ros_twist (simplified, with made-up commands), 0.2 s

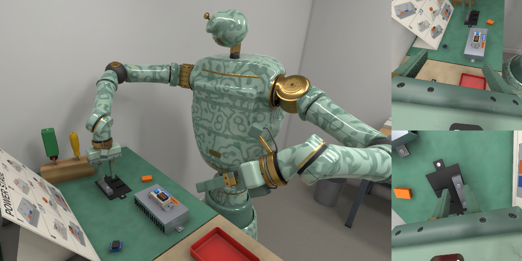R 510 -235 80, 1 4 -100, 98 -21 0, 28. L 483 235 265, 20 -82 -54, -94 -1 -33, 110. Base. Camera 853 474 572, -71 -59 -38, -65 76 4

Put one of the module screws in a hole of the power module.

right_twist: {linear: {x: 0.006, y: -0.011, z: -0.093}, angular: {x: -0.10, y: 0.02, z: 0.35}}
right_gripper: {position: 0.028}
left_twist: {linear: {x: 0.000, y: 0.000, z: 0.000}, angular: {x: 0.00, y: 0.00, z: 0.00}}
left_gripper: {position: 0.110}
cmd_vel: {linear: {x: 0.000, y: 0.000}, angular: {z: 0.00}}
